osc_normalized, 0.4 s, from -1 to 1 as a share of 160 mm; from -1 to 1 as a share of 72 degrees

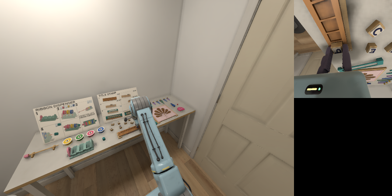R 668 -92 41, -1 -1 -100, 100 0 -1, 26. Camera 20 142 730, 76 -41 -50, -47 -88 0

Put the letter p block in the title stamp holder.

[-0.001, -0.001, -0.036, 0.000, 0.000, 0.000, 0.44]
